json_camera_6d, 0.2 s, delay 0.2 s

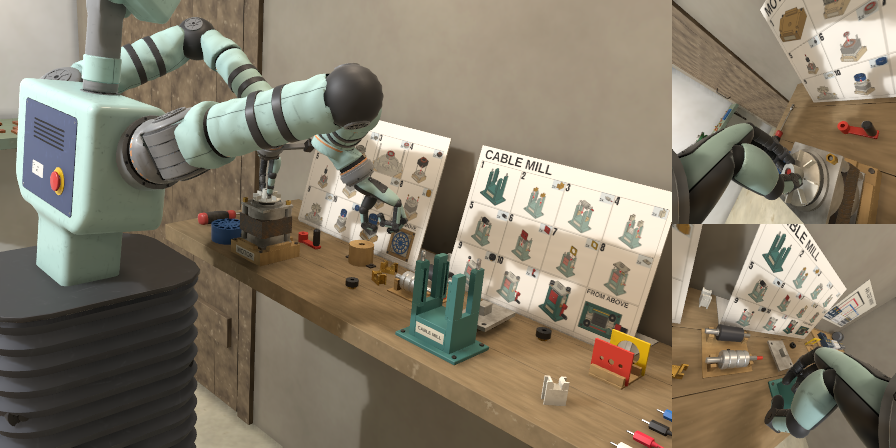R 87 18 1418, -6 95 32, 98 12 -18, 9, tips 14 24 91, 14 55 92, 5 36 62. L -150 -78 1659, -9 94 32, 23 34 -91, 11, tips 13 -25 104, 17 -49 105, 3 -50 105. Base. Camera 612, 6 -95 -32
{"right": {"position": [0.087, 0.018, 1.418], "rotation": [0.211, -0.298, 0.931, 0.976, 0.124, -0.181], "gripper": 0.009, "thumb": [0.014, 0.024, 0.091], "index": [0.014, 0.055, 0.092], "middle": [0.005, 0.036, 0.062]}, "left": {"position": [-0.150, -0.078, 1.659], "rotation": [0.967, 0.011, 0.253, 0.235, 0.336, -0.912], "gripper": 0.011, "thumb": [0.013, -0.025, 0.104], "index": [0.017, -0.049, 0.105], "middle": [0.003, -0.050, 0.105]}, "base": [0.000, 0.000, 0.000]}

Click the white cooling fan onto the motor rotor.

{"right": {"position": [0.087, 0.019, 1.418], "rotation": [0.212, -0.298, 0.931, 0.975, 0.125, -0.182], "gripper": 0.009, "thumb": [0.014, 0.024, 0.091], "index": [0.015, 0.055, 0.091], "middle": [0.005, 0.037, 0.062]}, "left": {"position": [-0.150, -0.079, 1.658], "rotation": [0.967, 0.010, 0.253, 0.235, 0.335, -0.912], "gripper": 0.013, "thumb": [0.014, -0.024, 0.104], "index": [0.017, -0.050, 0.105], "middle": [0.003, -0.052, 0.105]}, "base": [0.000, 0.000, 0.000]}
